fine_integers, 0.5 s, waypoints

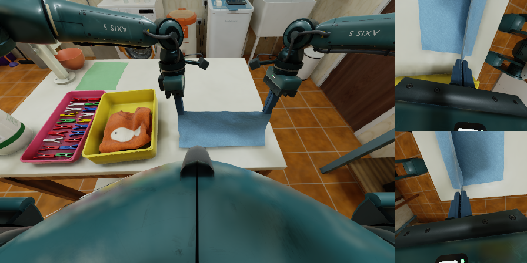R 438 -230 1001, -25 8 -97, 97 2 -25, 2. L 433 55 1004, -25 -8 -96, -97 -2 25, 2. Base. Head 0 55. Camera 101 0 1357, 57 0 -82, 0 -100 0
43838,-23017,100095,-20427,-20622,1800,165,43250,5462,100381,20809,-20230,-1890,167,0,0,0,-18,9596

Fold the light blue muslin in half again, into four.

49464,-22989,94664,-19844,-19936,3000,0,48981,5744,95126,20183,-19546,-2921,25,3,-16,-6,-29,9591
